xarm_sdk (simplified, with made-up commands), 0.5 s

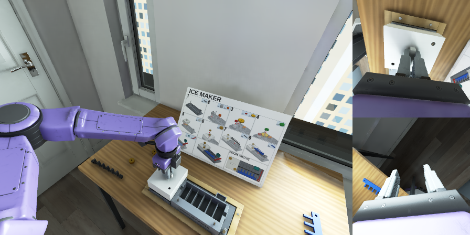R 309 -549 232, 23 -29 -93, -78 -62 0, 56. L 453 179 93, 1 0 -100, 97 -23 0, 11. Base. Camera 131 29 640, 73 27 -63, 34 -94 0
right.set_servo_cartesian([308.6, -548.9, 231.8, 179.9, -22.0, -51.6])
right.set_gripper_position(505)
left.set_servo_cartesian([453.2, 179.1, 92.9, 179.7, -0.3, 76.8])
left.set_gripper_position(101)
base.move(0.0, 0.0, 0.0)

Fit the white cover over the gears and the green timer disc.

left.set_servo_cartesian([453.3, 179.1, 83.0, 179.7, -0.3, 76.8])
left.set_gripper_position(0)
base.move(-0.2, 0.0, 0.0)
